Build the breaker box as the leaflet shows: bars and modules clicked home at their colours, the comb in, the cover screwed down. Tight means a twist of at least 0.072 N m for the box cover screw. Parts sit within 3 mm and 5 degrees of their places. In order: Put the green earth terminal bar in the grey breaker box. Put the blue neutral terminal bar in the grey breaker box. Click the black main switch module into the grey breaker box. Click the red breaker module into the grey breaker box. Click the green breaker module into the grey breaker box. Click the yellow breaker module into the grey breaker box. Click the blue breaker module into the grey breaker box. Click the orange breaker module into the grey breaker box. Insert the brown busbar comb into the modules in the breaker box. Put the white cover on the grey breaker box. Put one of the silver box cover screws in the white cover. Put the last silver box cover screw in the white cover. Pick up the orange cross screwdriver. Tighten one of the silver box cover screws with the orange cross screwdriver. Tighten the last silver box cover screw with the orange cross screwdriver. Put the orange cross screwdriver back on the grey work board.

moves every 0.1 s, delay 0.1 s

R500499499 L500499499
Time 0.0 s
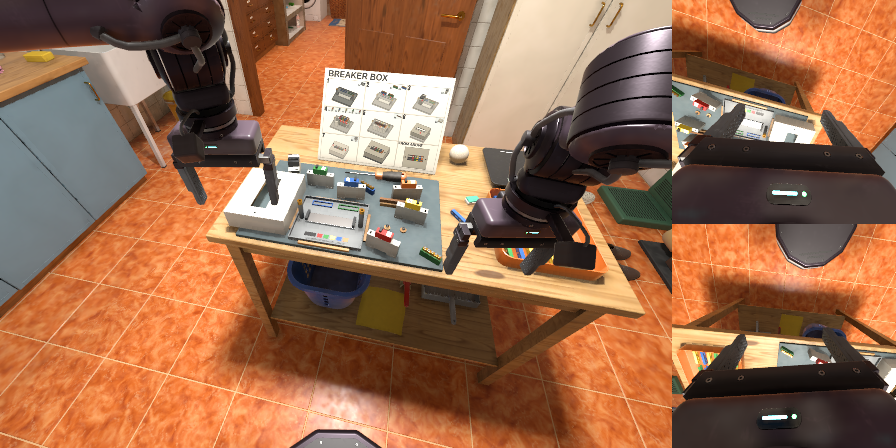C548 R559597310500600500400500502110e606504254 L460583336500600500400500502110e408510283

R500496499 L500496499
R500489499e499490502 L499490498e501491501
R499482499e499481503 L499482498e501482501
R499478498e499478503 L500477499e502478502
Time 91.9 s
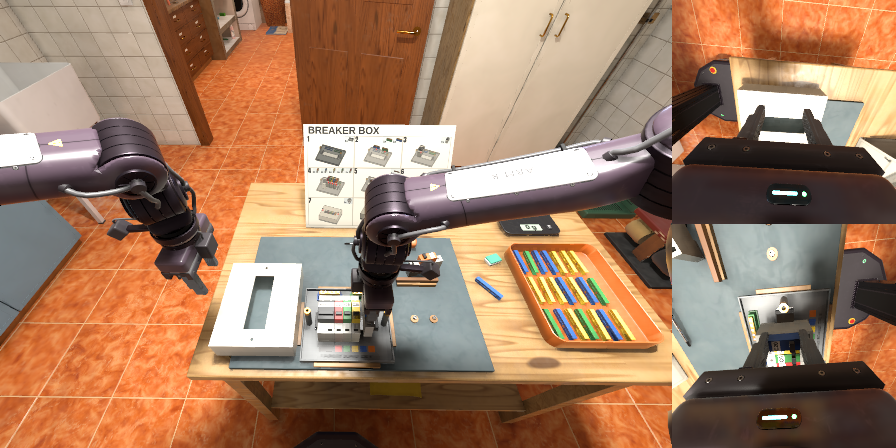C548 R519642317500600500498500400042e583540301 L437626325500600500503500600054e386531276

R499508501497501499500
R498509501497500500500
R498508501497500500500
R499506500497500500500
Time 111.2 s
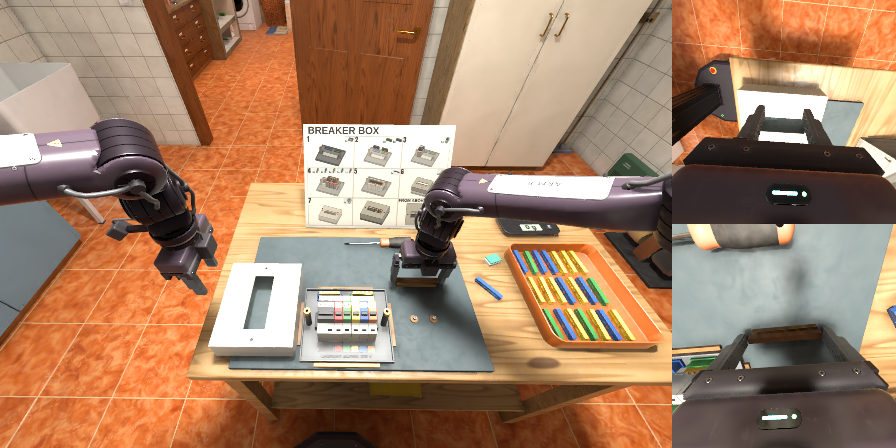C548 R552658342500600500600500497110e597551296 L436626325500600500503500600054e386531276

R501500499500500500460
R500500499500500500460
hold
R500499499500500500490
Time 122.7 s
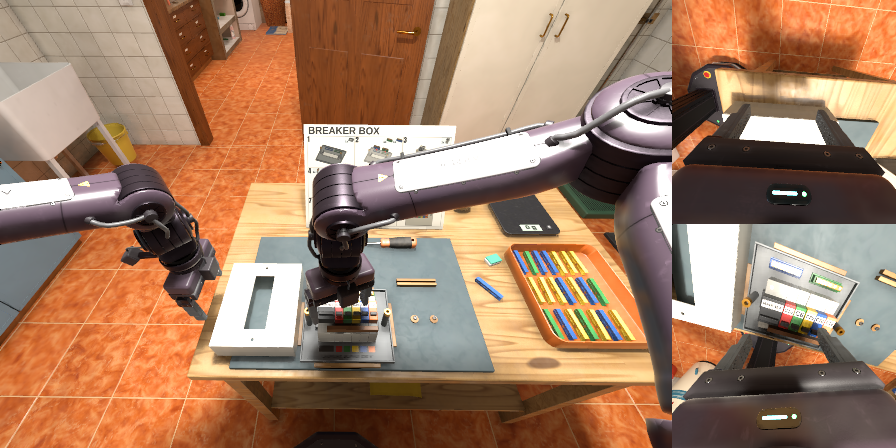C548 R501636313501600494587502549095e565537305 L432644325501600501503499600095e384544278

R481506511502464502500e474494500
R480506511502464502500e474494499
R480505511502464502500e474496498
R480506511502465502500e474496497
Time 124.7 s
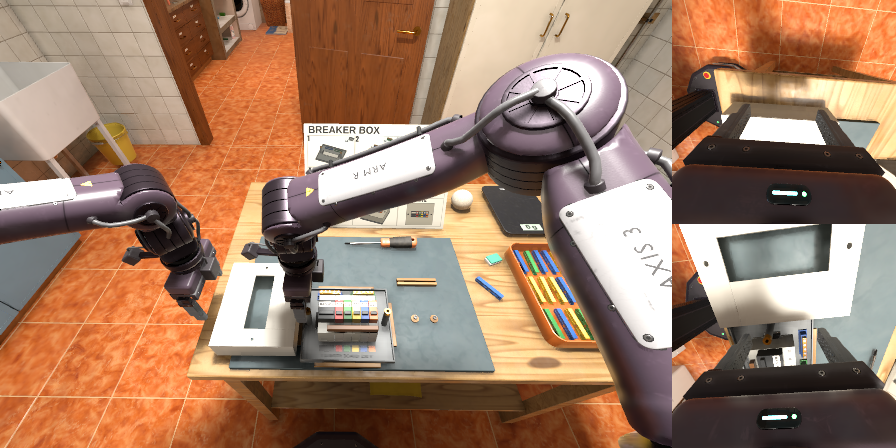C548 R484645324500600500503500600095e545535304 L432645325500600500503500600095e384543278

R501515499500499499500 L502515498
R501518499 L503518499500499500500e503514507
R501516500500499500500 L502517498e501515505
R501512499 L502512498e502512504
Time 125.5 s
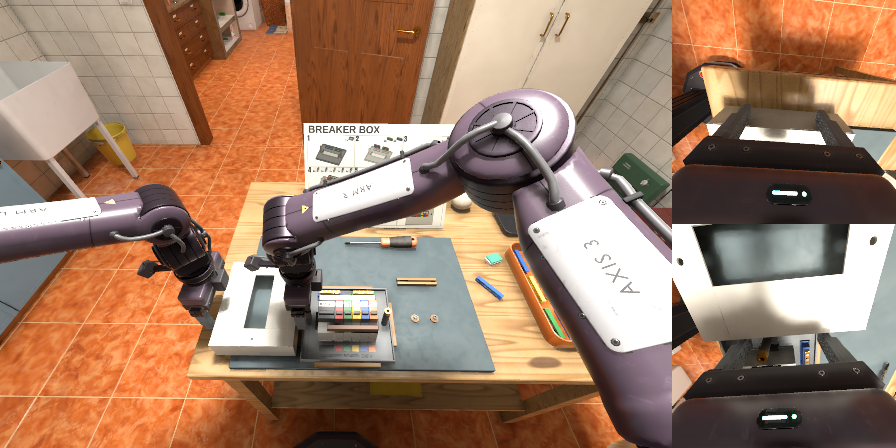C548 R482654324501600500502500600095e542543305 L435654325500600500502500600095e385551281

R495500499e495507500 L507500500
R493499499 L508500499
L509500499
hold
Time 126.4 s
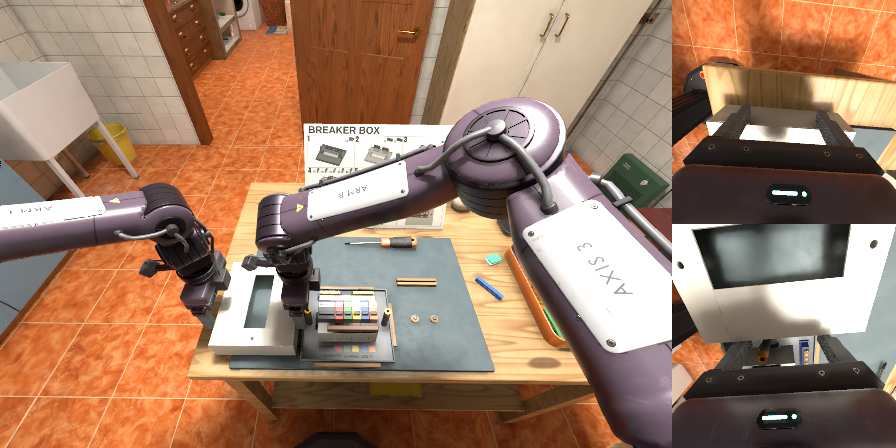C548 R482651324502600500501500600095e542541304 L435651324498600500502500600095e385550280

R492463497 L509463499
R492460498 L509460499
R494461497500501503500 L511461500500502498500e502479498
R495465495500503503500 L513466501500504498500e507476502
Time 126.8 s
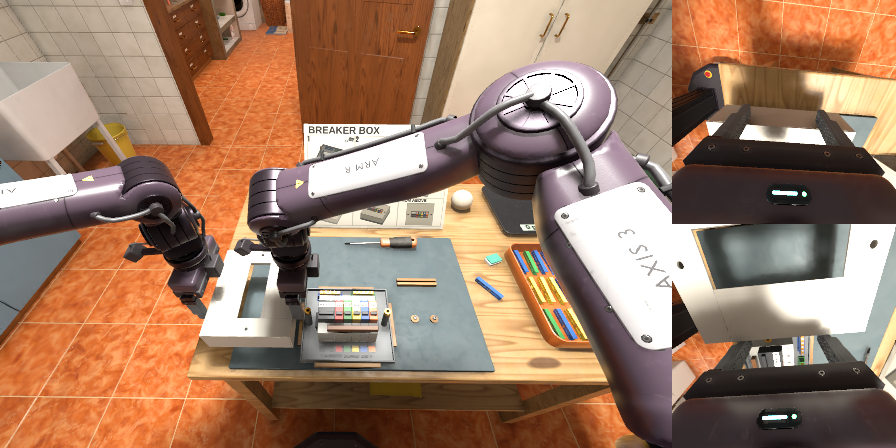C548 R482636324502600500502500600095e546532303 L435636325498600500502500600095e384543278

R499473492500507502500 L517474503500507498500e510479506
R503482489500511502500 L521482505499511498500e514482511
R505489486501514503500 L526490508500515498500e518485516
R508494484501517503500 L530495508500517498500
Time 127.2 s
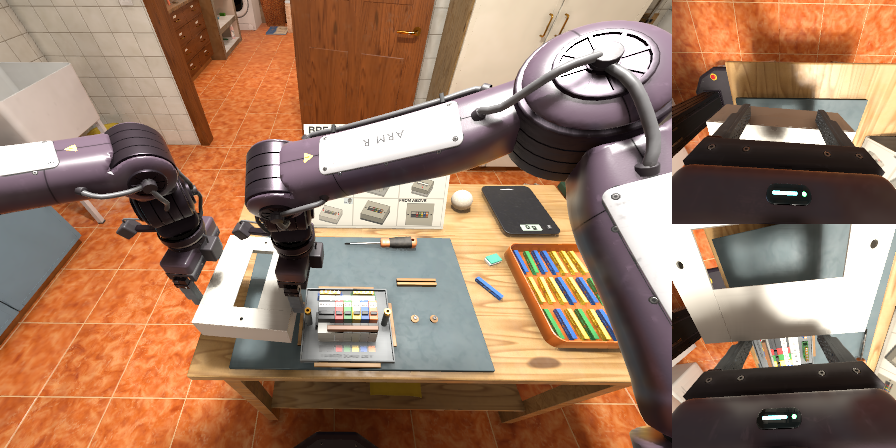C548 R487627319502600500518500598095e552528302 L440627328499600501518500598095e389535281

R508496484501518503500 L532497507499518498500
R507497485501518502500 L533498507499518498500
R506497485501518502500 L533499506499518498500
R505497486501518502500 L534499505499518498500
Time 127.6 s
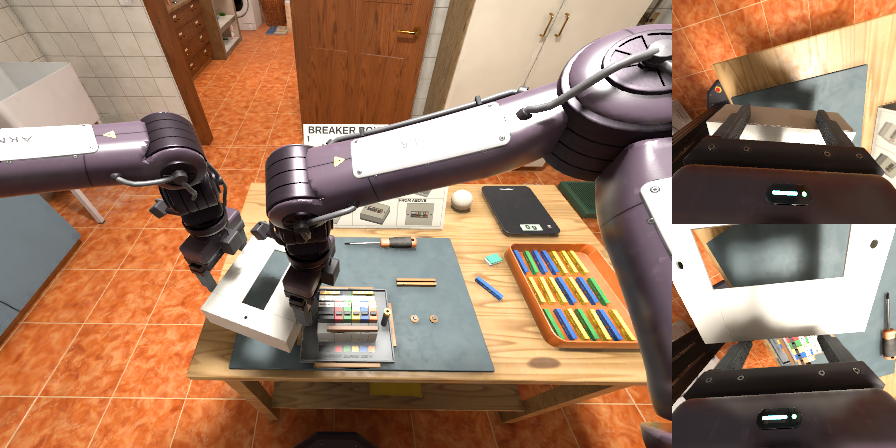C548 R493627312502600499544500590095e560530303 L450627332499600501544500590095e396533288

R505497487502518502500 L535499504499518498500
R505497488502518502500 L536499503499518499500
R505497490502518502500 L536499502499518499500
R505497491502518502500e509500499 L537499502499518498500
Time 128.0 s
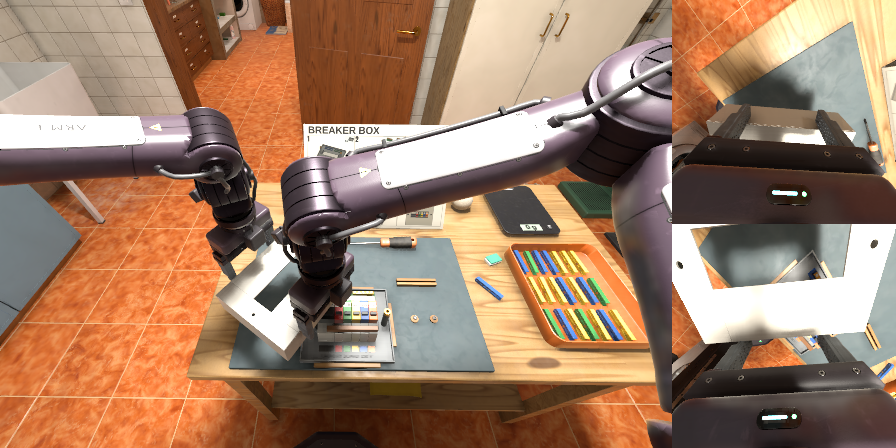C548 R497627306502600498564500577095e566532303 L460627336499600501564500577095e406532295

R504497492502518502500e507494497 L537499500498518499500
R503496493502518502500e506491496 L537499499498518499500
R503497493502518501500e504493497 L537499497498518499500
R503497495502518501500 L537499496498518499500
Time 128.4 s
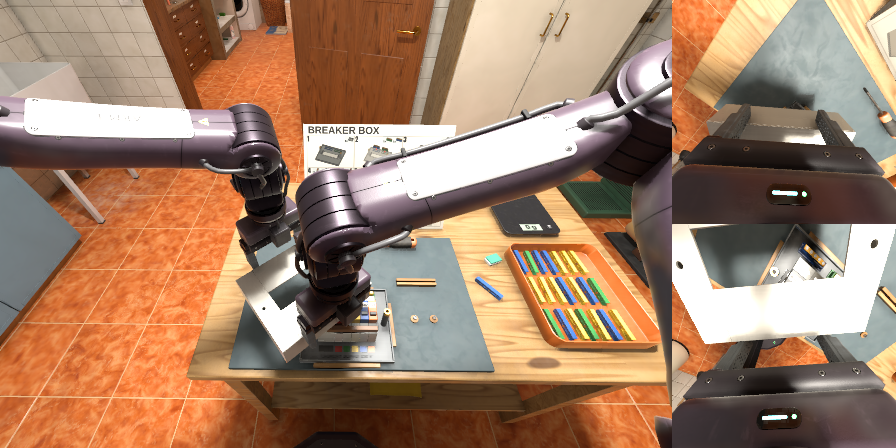C548 R501627300501600498582500557095e569530302 L473626339499600501582500557095e417530300

R504497496502518501500 L538500496498518499500e533497510
R504497497502518501500 L538500495498518499500e533498509
R503498498502518501500 L537500493498518500500e530503509
R503498499502518501500e504496498 L536500492498518500500
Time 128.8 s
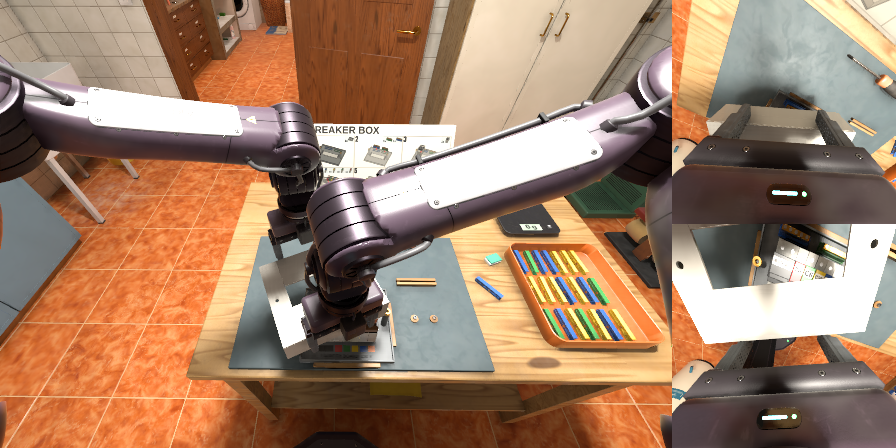C548 R504627295501600498595500530095e572531302 L489626340500600502595500530095e429530304

R503498500502518500500e502490496 L536500491498518500500
R504498501502517500500 L535501490498517500500
R504502503502515500500 L530505489498515500500
R502507505502512500500 L523510489498512500500
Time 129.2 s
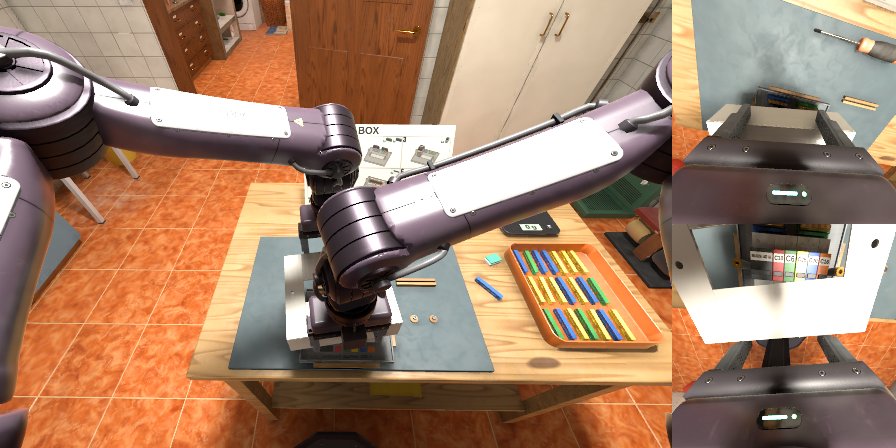C548 R506627293500600498600500508095e573530301 L502626340500600502600500508095e442530305

R501511506502508500500 L514515489498508500500
R500513507 L507516490498504500500
R499511507 L503513490
R499506506 L502509489
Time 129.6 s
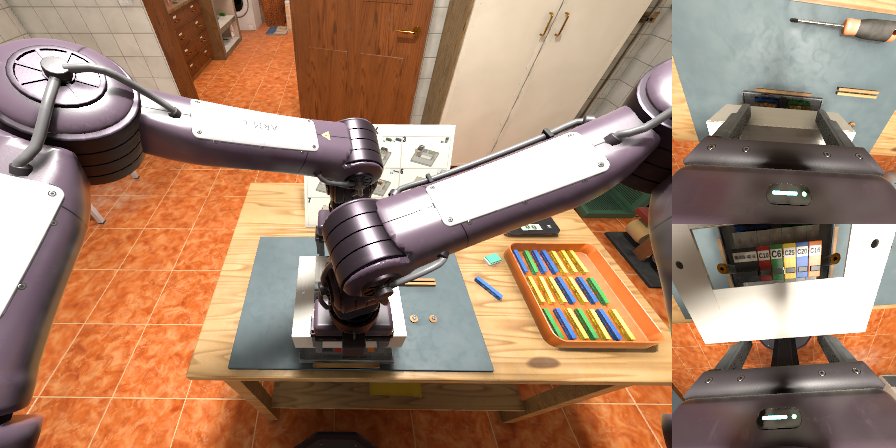C548 R506634292500600497600500499095e573534302 L507633340501600502600499499095e445533306

R499502507503501500500 L501505490
R499499507 L501502490
hold
hold
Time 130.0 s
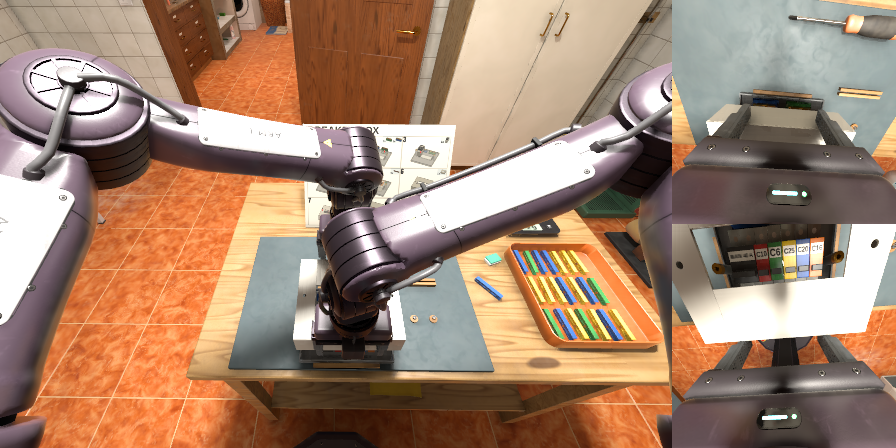C548 R506635292500600498600500499095e572534302 L507634340501600502600499498095e446534306

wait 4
R499499507 L500502490497501501500
R499501507501501500500 L500505490
R499505507e498501501 L500509490
R499509507501500500500e496501501 L500513490497501501500
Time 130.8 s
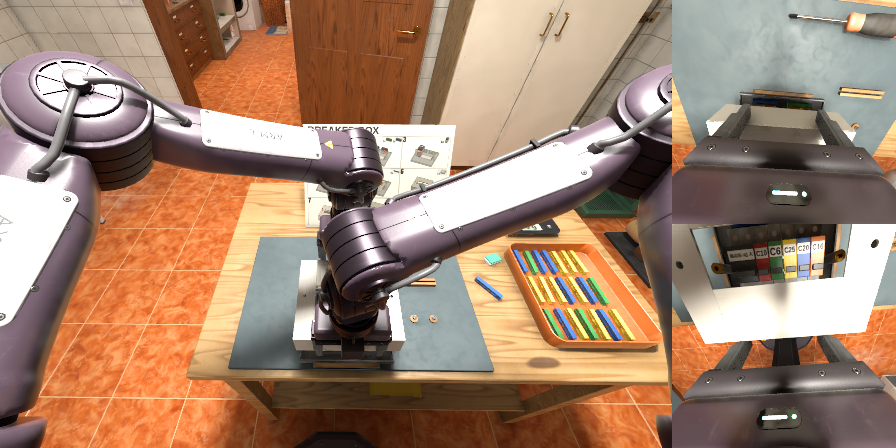C548 R506636292500600497600500498095e572535303 L507636340500600501600500498095e446535307

R499513507e496506502 L500518490
R499517507 L501521490
R499518507 L501521490
R499516507 L500519490
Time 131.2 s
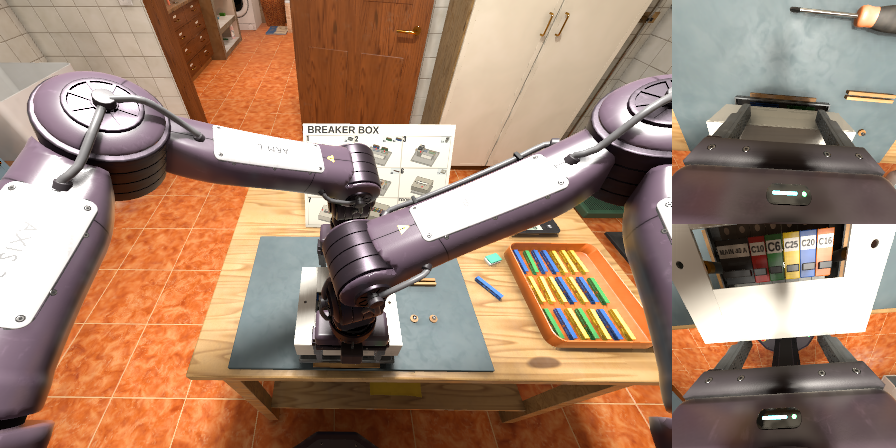C548 R506644292499600496600501498095e570539304 L507645340500600500600500498095e448540308

R499512507502500500500 L500515490
R500509507 L501511490
R500507507 L501509490
R499505507 L500508490
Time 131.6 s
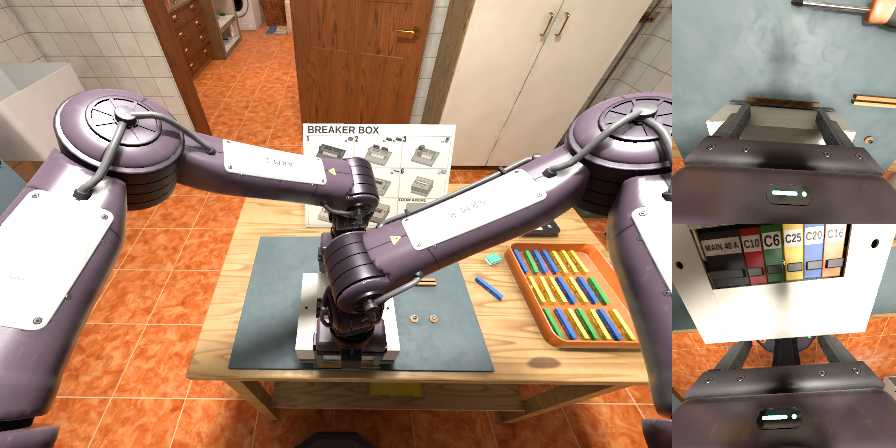C548 R506649292499600496600501498095e569543305 L507649340500600500600500498095e449543308

R499503507 L500506490
R499502507 L501504490
hold
hold
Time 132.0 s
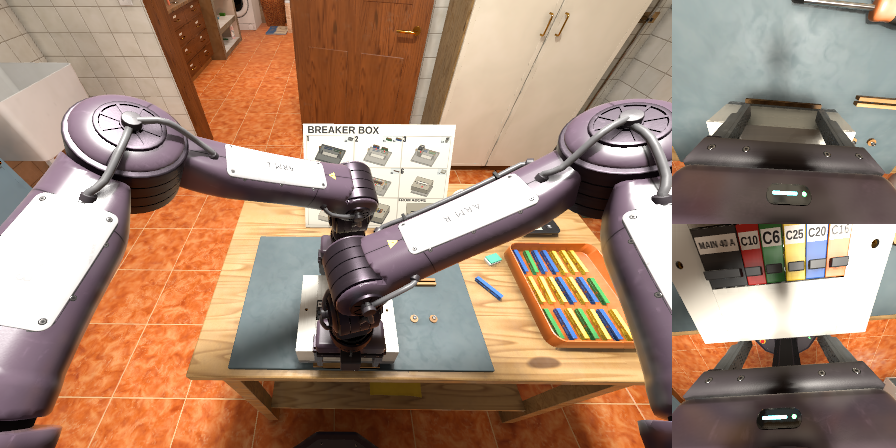C548 R506650292499600496600501498095e569544306 L507650340500600500600500498095e449544309

L501503490
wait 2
R500499504 L501502494
R500499500 L501502498
R500500496 L501502502
R500500492 L500501505
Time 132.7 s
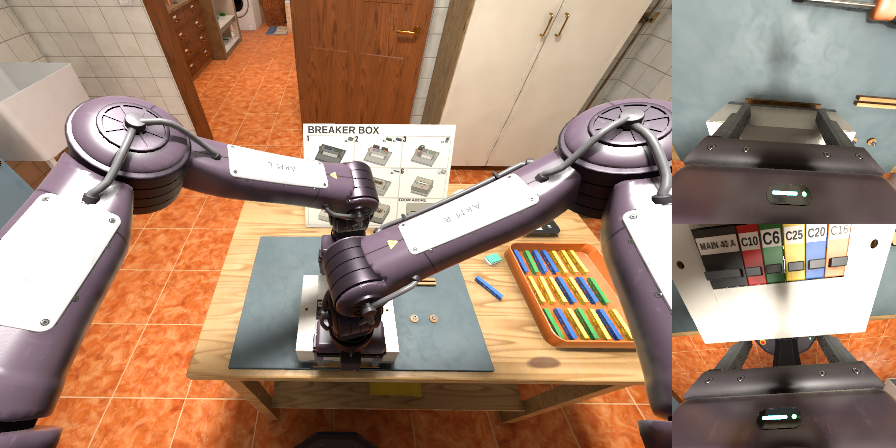C548 R506650292499600498600501498095e569544306 L507651340500600499600500497095e450545309

R500499493 L499499504
hold
hold
hold
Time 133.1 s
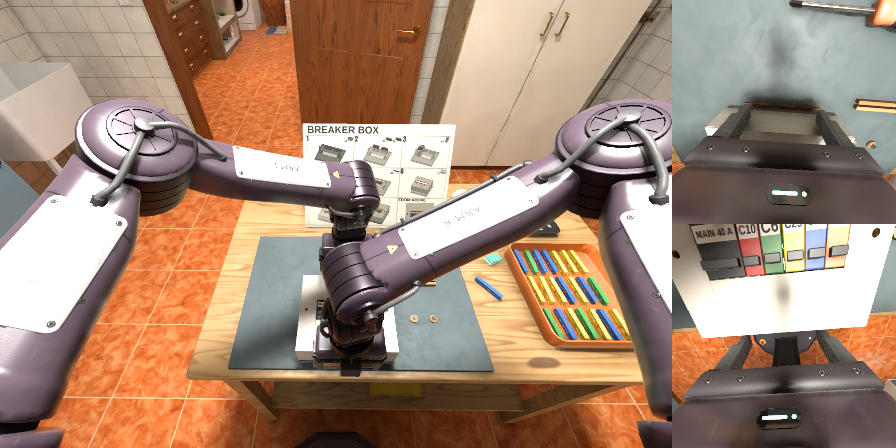C548 R506650290499600498600501498095e568544306 L507651341499600498600500497095e451545309

L500499500
hold
R499500499
hold
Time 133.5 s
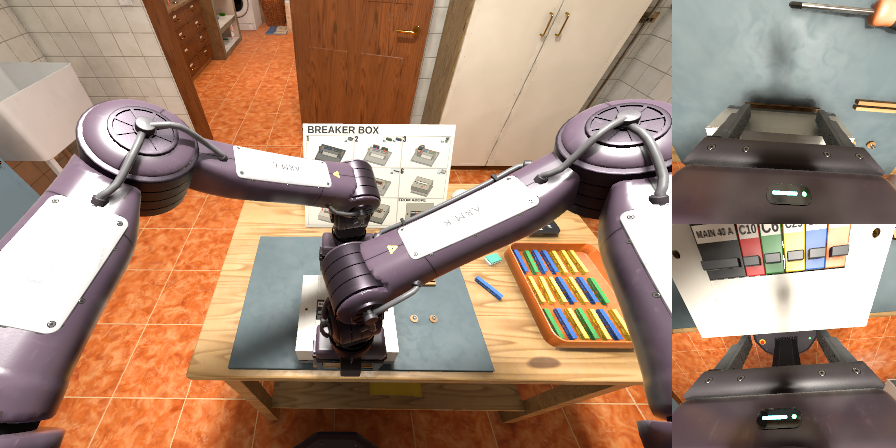C548 R506650290499600498600501498095e568544306 L507651342499600498600501497095e451545309

R499499499
hold
hold
L499493499
R500499499 L498485498
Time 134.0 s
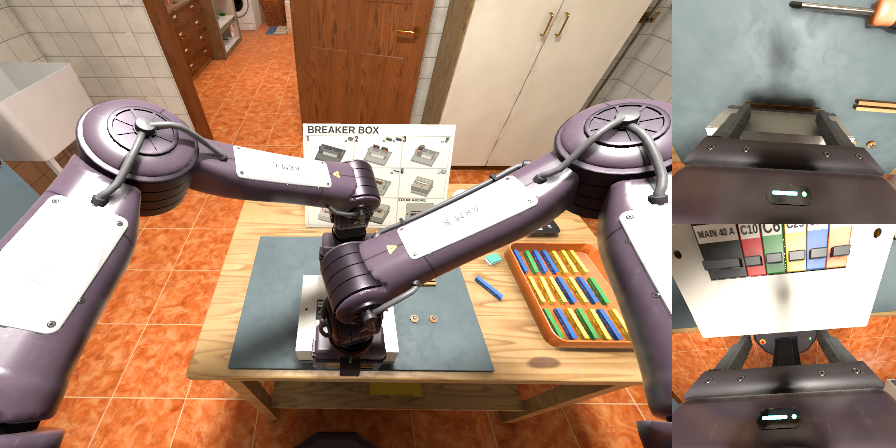C548 R506650290499600498600501498095e568544305 L507649342500600499600500497095e451544308

R499493499 L494477497
R500487499500500500460 L487473494e486480497
R504482501500497500460 L474476489
R508480505500493500460 L461482485
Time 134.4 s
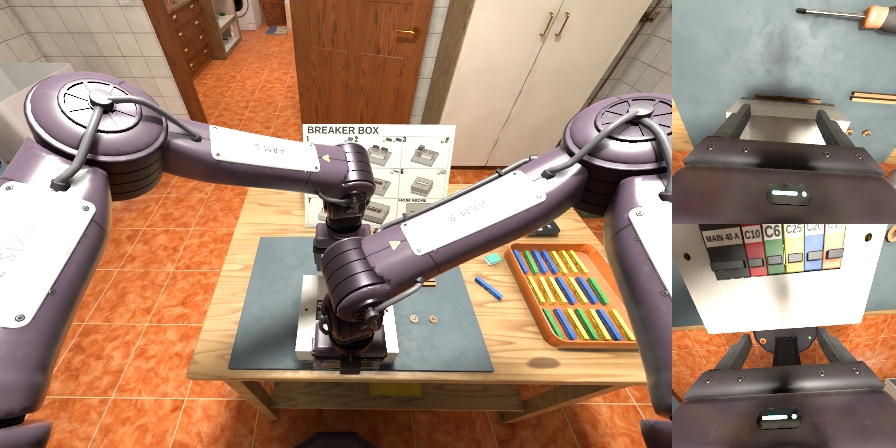C548 R507644291499600498600501502095e570541305 L498639339499600499600500497095e442536307

R513486509500489500500 L454486483
R517494512501486500500 L451488483
R519499512501485500460 L450490482
R520500512500485500460 L451489481e455489480
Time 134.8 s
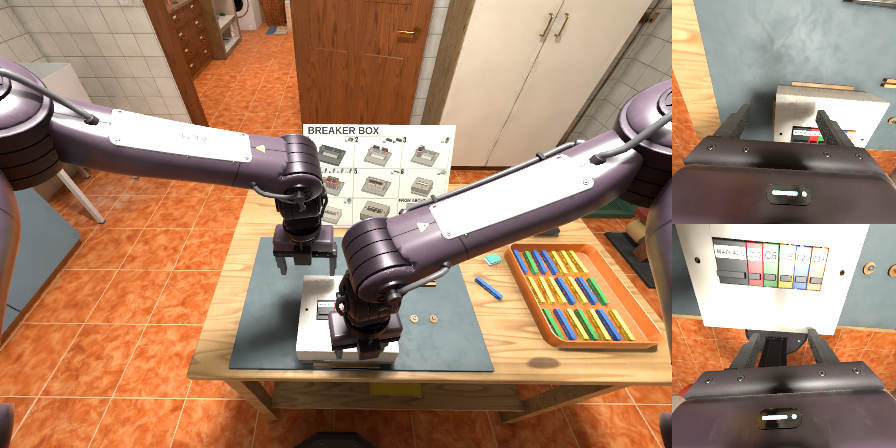C548 R514642296499600498598501520053e578537302 L480635332500600499600500497095e421531302

R520499513500485500471e515492492 L451489481500500500500e457490476
R520499513501485500500 L451489481e457495474
R521499514501483500500 L451489481e454505472
R523500515501482500500 L451489481e456509469
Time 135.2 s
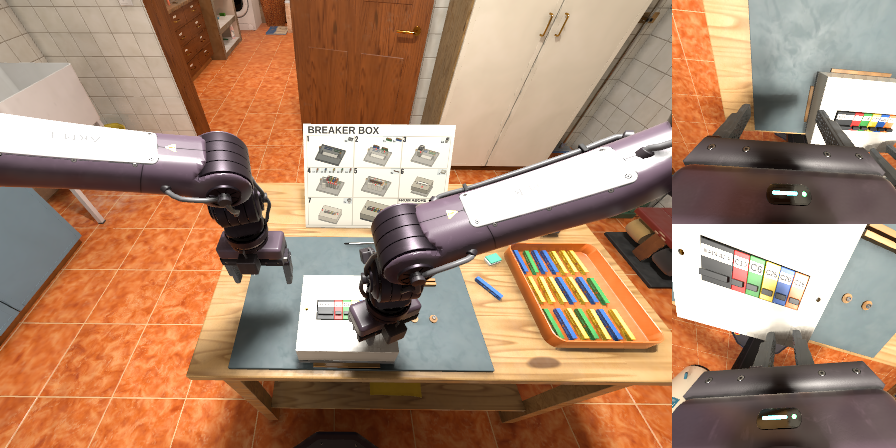C548 R524642303499600499589501546024e586533298 L455629324500600499600500497095e400529290

R524500516501482500500 L452490483e462506466
R524500515500482500500 L456491484e467505466
R525499515500481500500 L468492487e477505474
R525500516501481500500e516503492 L480495491501500501500e487503483
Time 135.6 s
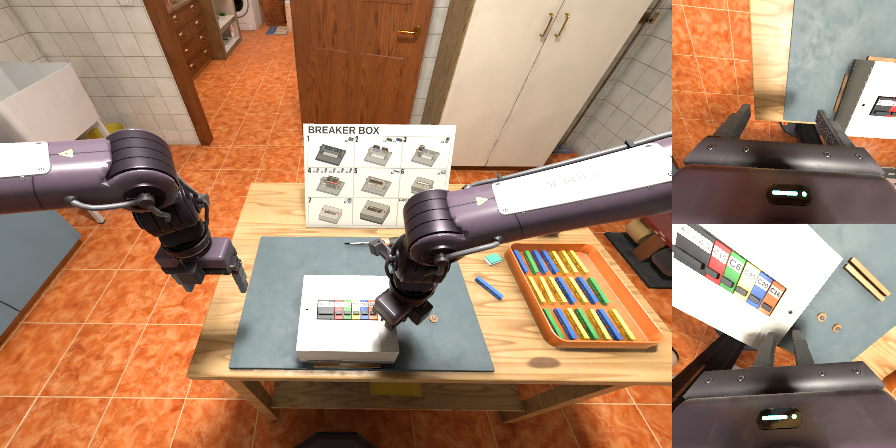C548 R533642310500600499575501567024e594531293 L440626318501600499600499497095e385532275

R525505516501482500500e517511493 L491497496
R524511515500482500500e516517495
R521520513500484500500e511522499
R518525511501487499500e509524501 L501499499
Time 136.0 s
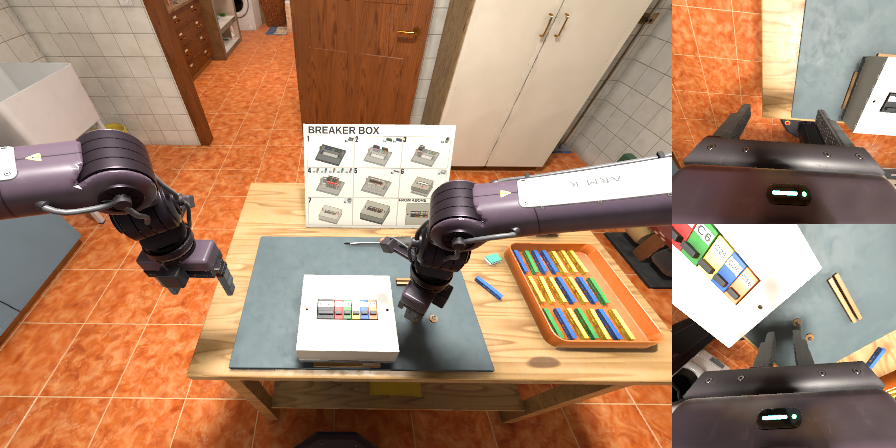C548 R543647317500600499554501584024e600538291 L437625318500600500600500497095e383532273

R512521506501491499500e505521502
R505514502500496500500e502515502
R501506500
L500500499
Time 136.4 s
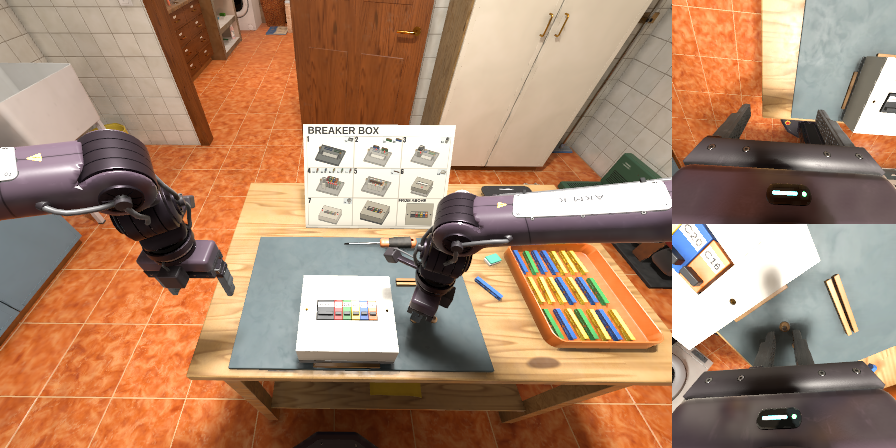C548 R546654318500600499547501588024e602544291 L437625317500600500600500497095e383532273

R500499499501500500500
hold
hold
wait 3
R501503500
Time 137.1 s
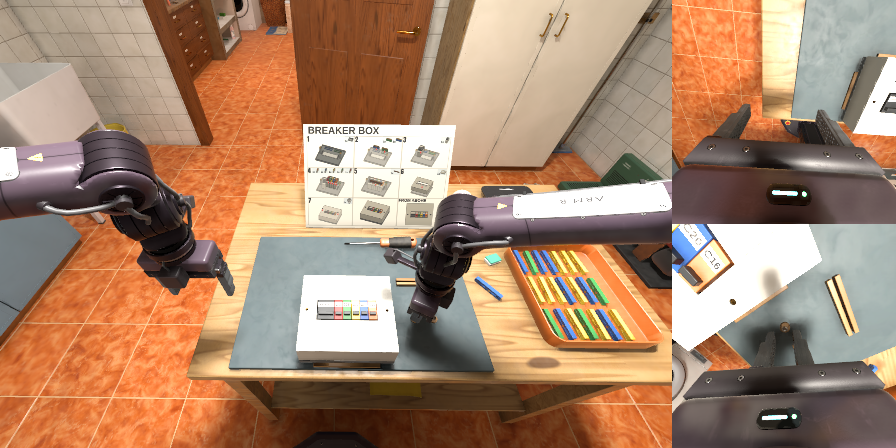C548 R546654318500600500547500588024e602544291 L437626318500600500600500497095e383532273

R501507500e499510502
R501512500e500517502
R501515500e499516503
R500513500500499501500
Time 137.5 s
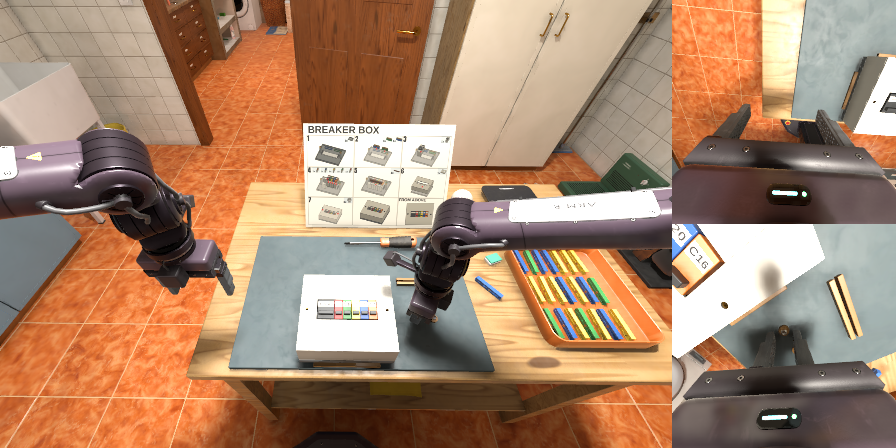C548 R547660319500600500547500588024e603550291 L437626318500600500600500497095e383533273

R500509500
R501505499500500500500
hold
R500499499
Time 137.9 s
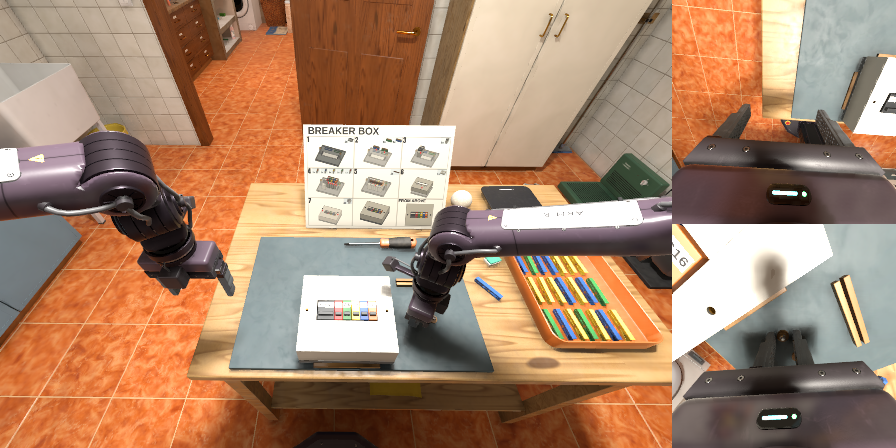C548 R547662319500600500547500588024e602551292 L437626318500600500600500497095e383533273

R500499499500500500476
hold
hold
hold
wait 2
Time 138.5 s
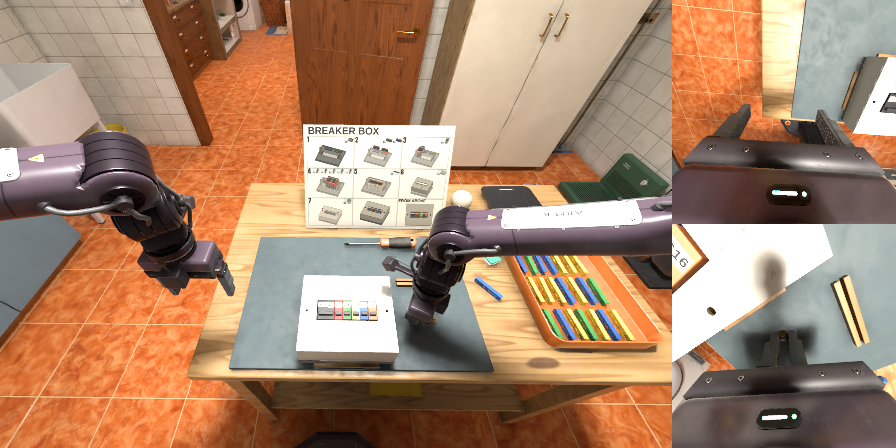C548 R547662319500600500547500588008e602551292 L437626318500600500600500497095e383533273

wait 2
R500496499
R500492499
R497483499500498500500
R492475498500495500500
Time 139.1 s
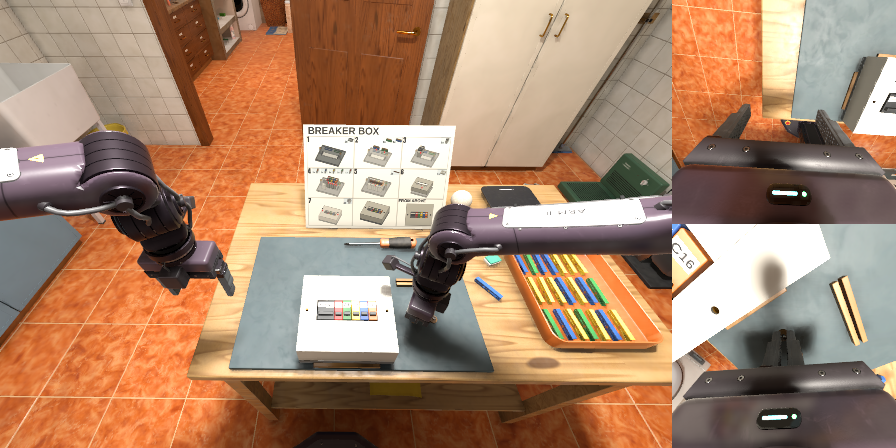C548 R546658319500600500546500589008e602549291 L437626318500600500600500497095e383533273

R483469498500490500500
R476467498500486500500
R472470498500485500500
R471475497500484500500
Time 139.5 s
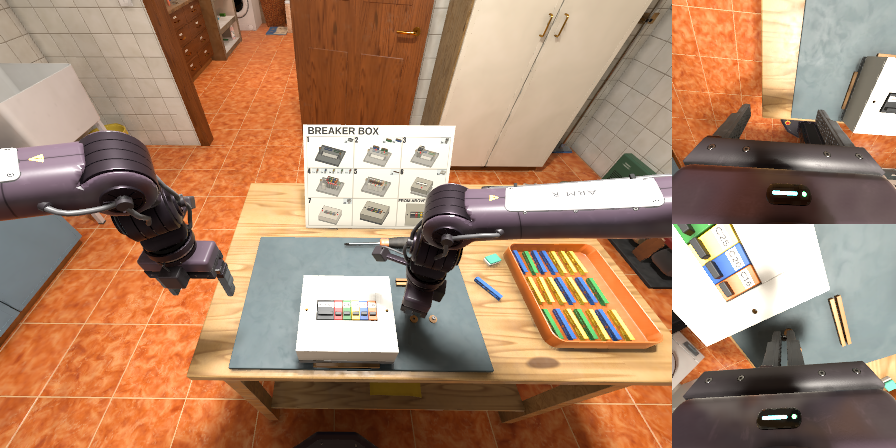C548 R536645319500600500528500596008e598543294 L437626318500600500600500497095e383533273

R471482498500484500500
R472488498500483500500e475490511
R471493498500483500500e473491511
R470496497500483500500
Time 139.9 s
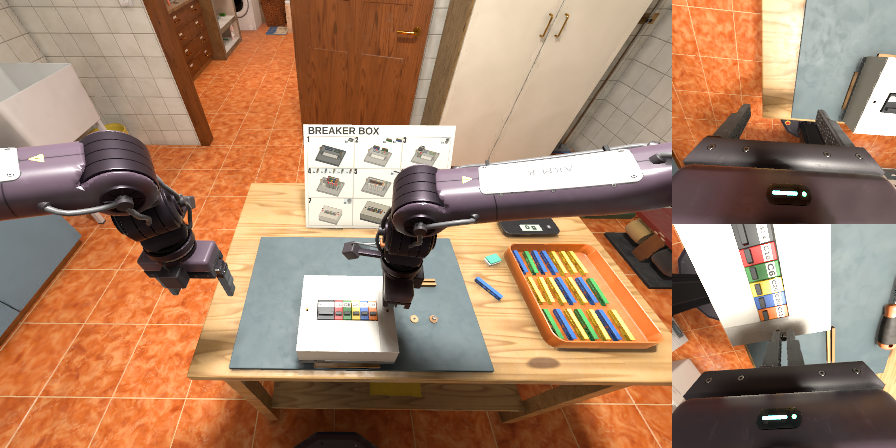C548 R523638318500600500503500600008e587537299 L437625317500600500600500497095e383532273

R470498498500483500500
R470499498500483501500
R469499498500483501500
R469499497500482500500
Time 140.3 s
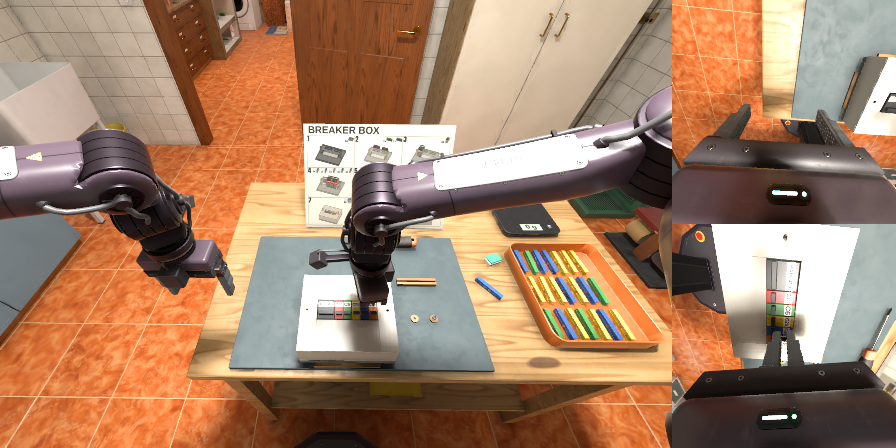C548 R510638318500600499476501597008e575537303 L437625318500600500600500497095e383532273

R470499497501482500500
R470499497501482501500
R470498498500483501500
R471499498500483500500
